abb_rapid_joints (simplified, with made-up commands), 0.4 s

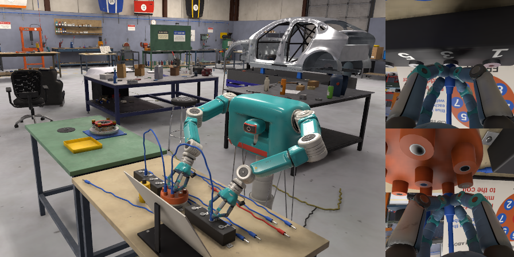R joints 84 12 -87 54 55 -48 22, 652 30 111, 63 18 -76, 38 78 50, 12, tips 0 -7 120, 8 0 120, 0 18 123, -19 0 122. L joints 72 58 -92 90 46 -34 23, 616 273 80, 64 -15 -75, -40 77 -50, 12, tips 0 7 120, 8 0 120, 0 -18 122, -19 0 123. Torso joints 488. Base. Camera 1433 1184 803, -58 -76 -28, -80 60 2
T_ROB_R: MoveAbsJ [84.0,11.6,-87.2,54.2,54.8,-47.9,21.6], v10, fine, tool0;
T_ROB_R: g_MoveTo 11.7;
T_ROB_R: Set_thumb [0.0,-7.1,120.5];
T_ROB_R: Set_index [8.1,0.0,120.4];
T_ROB_R: Set_middle [0.0,18.0,122.6];
T_ROB_R: Set_ring [-19.0,0.0,122.4];
T_ROB_L: MoveAbsJ [72.2,57.7,-92.0,90.3,45.5,-34.5,23.0], v10, fine, tool0;
T_ROB_L: g_MoveTo 11.8;
T_ROB_L: Set_thumb [0.0,6.9,119.8];
T_ROB_L: Set_index [8.2,0.0,120.4];
T_ROB_L: Set_middle [0.0,-18.3,122.2];
T_ROB_L: Set_ring [-19.0,0.0,122.6];
Set_torso [487.6];
Set_base [0.0,0.0,0.0];

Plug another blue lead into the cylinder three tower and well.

T_ROB_R: MoveAbsJ [85.2,16.6,-86.9,65.3,52.4,-52.4,27.2], v150, fine, tool0;
T_ROB_R: g_MoveTo 50.9;
T_ROB_R: Set_thumb [0.0,-28.6,122.7];
T_ROB_R: Set_index [28.3,0.0,122.6];
T_ROB_R: Set_middle [0.0,37.4,122.7];
T_ROB_R: Set_ring [-36.9,0.0,122.5];
T_ROB_L: MoveAbsJ [73.4,62.3,-92.3,97.6,44.3,-36.8,25.6], v80, fine, tool0;
T_ROB_L: g_MoveTo 49.2;
T_ROB_L: Set_thumb [0.0,28.0,122.6];
T_ROB_L: Set_index [28.5,0.0,122.6];
T_ROB_L: Set_middle [0.0,-36.3,122.4];
T_ROB_L: Set_ring [-36.0,0.0,122.7];
Set_torso [490.4];
